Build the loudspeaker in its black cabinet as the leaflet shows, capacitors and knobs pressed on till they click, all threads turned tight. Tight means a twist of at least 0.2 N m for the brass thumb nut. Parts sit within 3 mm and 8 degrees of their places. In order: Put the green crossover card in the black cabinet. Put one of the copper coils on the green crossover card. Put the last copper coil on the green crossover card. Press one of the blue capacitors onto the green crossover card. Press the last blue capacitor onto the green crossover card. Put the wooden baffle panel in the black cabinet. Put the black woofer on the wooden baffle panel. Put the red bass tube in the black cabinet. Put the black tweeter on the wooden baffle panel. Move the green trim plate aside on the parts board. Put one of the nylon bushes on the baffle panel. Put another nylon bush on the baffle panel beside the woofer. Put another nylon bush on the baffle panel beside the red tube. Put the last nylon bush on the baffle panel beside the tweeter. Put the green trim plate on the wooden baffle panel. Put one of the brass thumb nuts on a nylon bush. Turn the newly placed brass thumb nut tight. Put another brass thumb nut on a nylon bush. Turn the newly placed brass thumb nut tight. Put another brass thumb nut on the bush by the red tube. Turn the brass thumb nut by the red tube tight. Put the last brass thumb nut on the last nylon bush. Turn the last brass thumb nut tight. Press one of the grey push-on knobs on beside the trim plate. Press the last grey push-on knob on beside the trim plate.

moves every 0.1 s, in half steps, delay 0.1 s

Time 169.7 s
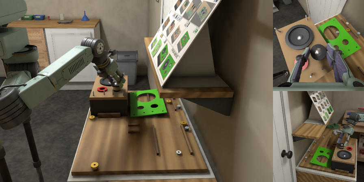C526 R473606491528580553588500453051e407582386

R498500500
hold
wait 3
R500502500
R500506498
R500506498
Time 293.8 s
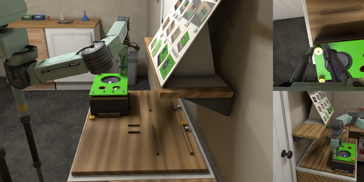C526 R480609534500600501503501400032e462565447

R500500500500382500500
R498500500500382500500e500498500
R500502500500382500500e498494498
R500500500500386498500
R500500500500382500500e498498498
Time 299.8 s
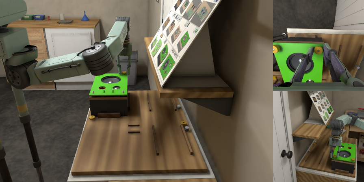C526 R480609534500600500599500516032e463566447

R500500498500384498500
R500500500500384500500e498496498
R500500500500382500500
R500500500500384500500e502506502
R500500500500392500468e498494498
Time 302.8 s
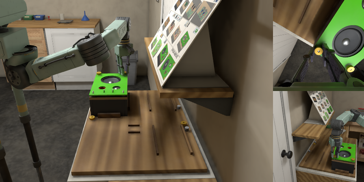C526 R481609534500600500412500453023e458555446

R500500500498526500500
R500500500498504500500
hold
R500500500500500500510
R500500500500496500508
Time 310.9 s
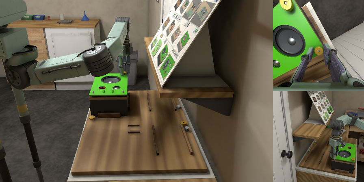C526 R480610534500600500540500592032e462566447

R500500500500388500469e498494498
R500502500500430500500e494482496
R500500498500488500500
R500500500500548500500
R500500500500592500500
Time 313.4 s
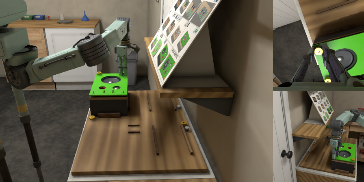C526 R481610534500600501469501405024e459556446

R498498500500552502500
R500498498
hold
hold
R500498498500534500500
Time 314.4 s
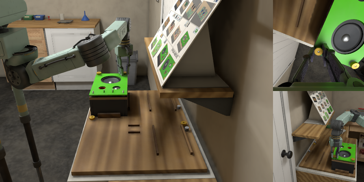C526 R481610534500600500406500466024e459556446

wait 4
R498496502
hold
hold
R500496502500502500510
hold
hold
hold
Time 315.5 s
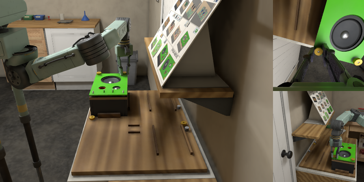C526 R480610534500600500405500468023e459556446

hold
hold
R500500500
hold
R496490494
R491470484502502500500
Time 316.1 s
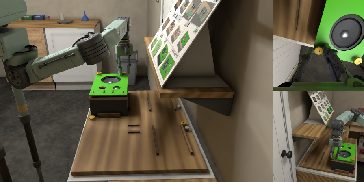C526 R480609534500600500405500469034e458555446

R482460461506504502500e480494455
R469468433508508502500e469502423
R461480413508510502503
R452484402508510502500
R452490398508510502500
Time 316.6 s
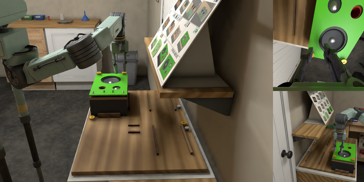C526 R474602522500600505403501474034e452555432

R450494396508512504500e426524393
R452498398508510504500e422536399
R450502396508510504500e412544401
R450506396508510504500e400544408
R450512398508510504500e379526417
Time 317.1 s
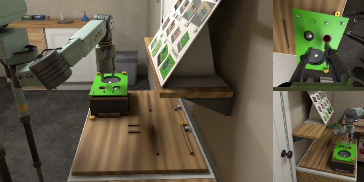C526 R460601492500599515401503484037e426564399

R454520402508510504500e373530425
R456528412508510504500
R463542427506508504500
R472556443504506504500
R480572459504504504500
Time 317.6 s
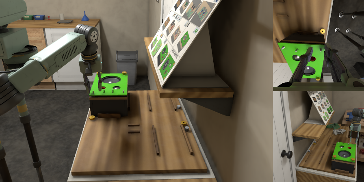C526 R450607471500598522400502492037e401573386

R489584474502504502500e459564486
R495584486500504502500e476558491
R498572494500502502500
R498554498
R500528500
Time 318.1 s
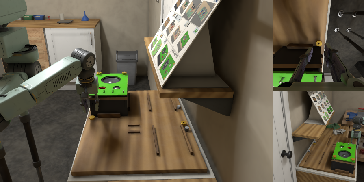C526 R447627465499597525400500495037e391589382

R502510500
hold
R500502500
hold
hold
hold
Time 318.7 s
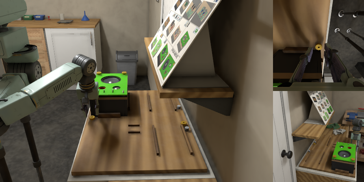C526 R447631465499597524400500496037e391591382

hold
hold
R500500498
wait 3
R500518500
R498534500
R496534500
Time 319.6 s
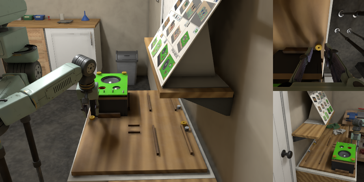C526 R447632464499597524400500496037e390592382

R498522500500500500464
R500512500
hold
hold
hold
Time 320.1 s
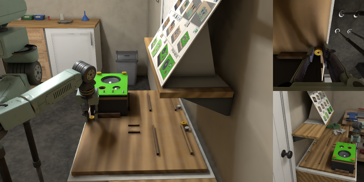C526 R447638464498597524400500496026e389594382

hold
R502496500500498500500
R502472498500490500500
R502444498498480500500
R504420496498460498500e540466506
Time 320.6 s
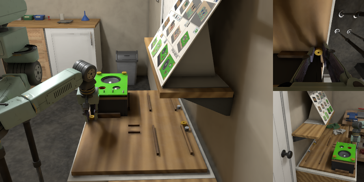C526 R447635464498597524400500493025e390593382

R506408498498442498500e552464510
R504412504498438498500e553454512
R502424510498440500500e541430512
R503436518500444500500e533416519
R503444526502446500500e537428523
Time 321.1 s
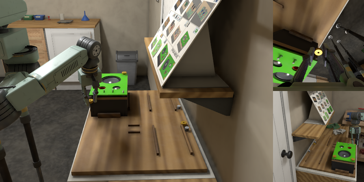C526 R448612465488598518417501444025e402575386

R504454540502444500500e545432528
R504464546502446502500e557448534
R502482542502456504500
R501498530502470504500
R501504516500484502500
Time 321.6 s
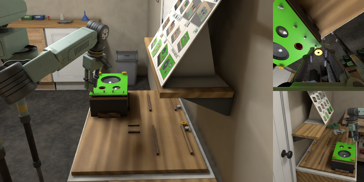C526 R449603474481597513447501415025e413565392

hold
R500500500500500500500
hold
hold
hold
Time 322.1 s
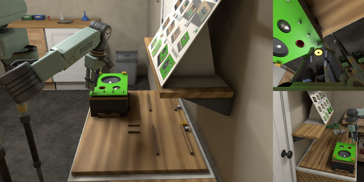C526 R449603476479597512454500411025e417565394

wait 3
R506504496
R512506494
R512508496
R506508498
R502508500
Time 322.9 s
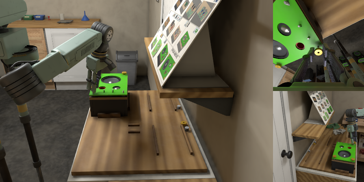C526 R451605475478597512454500411025e417566394

R500506500
R500508500
R500510500
R500510500
R500508500
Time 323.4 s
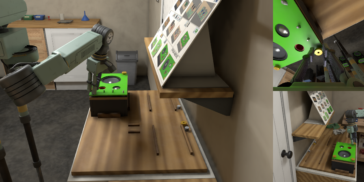C526 R451607475478597512454500411025e417567393

R500506500
hold
hold
R500502500500500500510
hold
hold
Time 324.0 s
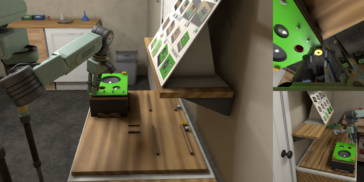C526 R451608475479597512454500411030e417568393

hold
hold
hold
R498498502498482496500e506490506
R496496504495450486500e509468516
R494496508493426480500
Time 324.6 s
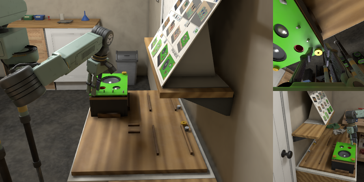C526 R451608475479597510457500410035e418567393

R492498506497420478500e504478510
R492502502501416478500e494496498
R492506498503416478500e484508489
R494506500505414484496e488518488
R496502500504404492500e490506492
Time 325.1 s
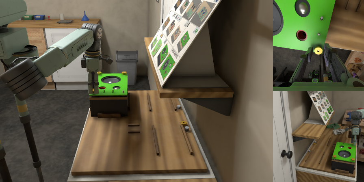C526 R449608476496600499528500404035e418564395

R498500500502396498500e494500498
R500500500500392500500e498498500
R500500500500392500500e498496500
R500500500500394500500e500500500
R500500498500392500500e502504502
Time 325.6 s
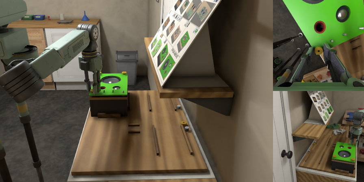C526 R448608476500600500597500474031e416565394

R500500500500392500500e498498500
R500500500500394500500e500500500
R500500500500392500500e502504500
R500500500500392500500e500498502
R500500500500394500500e500500500
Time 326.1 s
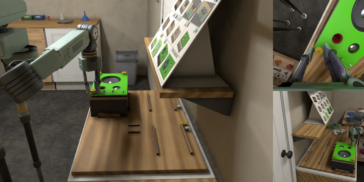C526 R448608476500600500581500559031e416565394

R500500498500394500500e500502500
R502500500500394500500e500498500
R500500500500418500469e502500502
R500502500
R500502500500520500500
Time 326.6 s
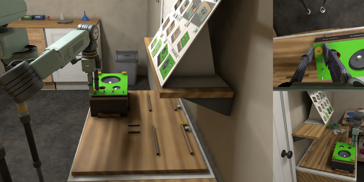C526 R448608476500600500504500600031e416565393

R500500500498574500500
R500500498498606500500e460432508
R500500498500616500500e468450507
R500500498500618500500e486482503
R498500498500618500500e494492502
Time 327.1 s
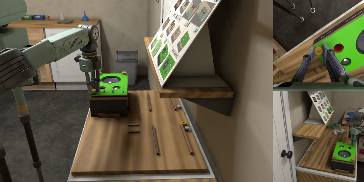C526 R448609476500600500561500579024e411556395

R498500498500618500500e498498500
R498500498500618500500e502506498
R498500498500618500500e504508500
R498500498500618500500e496494502
R498500498500616500500e496492504
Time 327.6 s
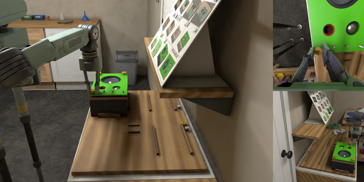C526 R449609477500600500599500485024e411556395

R498500498500618500500e500502500
R498500498500616502500e502504500
R498500500500616502500e504504500
R498500500500616500500e500498502
R498500500500618500500e500502500
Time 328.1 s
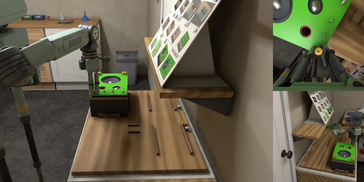C526 R449609476500600500536500407024e411555395

R498500500500614500500e500500500
R498500500500618500500e502502500
R498500500500618500500e498496500
R498500500500616500500e500500500
R498500500500618500500e500500500
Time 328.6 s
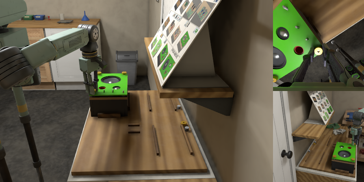C526 R449609476500600500436500423024e410555395

R498500500500616500500e492488502
R498500500500592500500
R500500500500544500500
R500500500500512500500
hold
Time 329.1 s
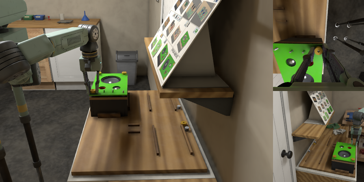C526 R449609476500600500400500496024e408551396

hold
R500500500500496500510
R500498500500484500508
R500498500500446500500e524538491
R500500500500408500500
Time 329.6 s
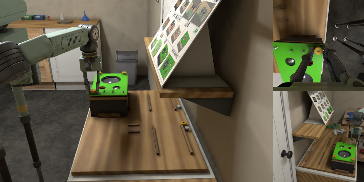C526 R448609476500600500401500488031e408552396

R500502502500390500500
R500502502500388500500e530546497
R500500500500386500500e520532499
R500500498500386500500e506512500
R500500500500386500500e500500500
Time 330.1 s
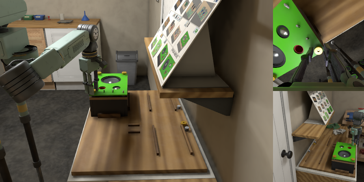C526 R448609476500600500457500410032e416565394

R498500500500386500500e498498500
R498500500500386500500e502502502
R500500500500386500500e498494502
R500500500500386500500e494490500
R500500500500386500500e504504502
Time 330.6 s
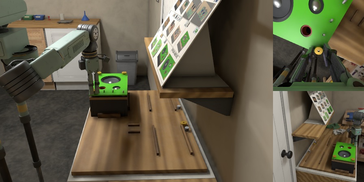C526 R448609476500600500557500418032e416565394

R500500500500388500500e504506500
R500500500500386500500e500500500
R500500498500386500500e500500502
R500500500500388500500e500500500
R500500500500384500500e498496500
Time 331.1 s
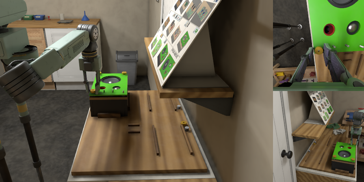C526 R448609476500600500600500507032e417565394

R500500500500386500500e496494500
R500500498500384500500e502506500
R500500500500386500500e504506500
R500500500500386500500e500500500
R500500500500394500468e502504500
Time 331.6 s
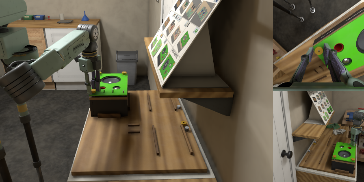C526 R448609476500600500544500590032e417566393

R500500500500436500500
R502500500500490500500
R500500498500550500500
R500500498500594500500e462440503
R500500498498614500500
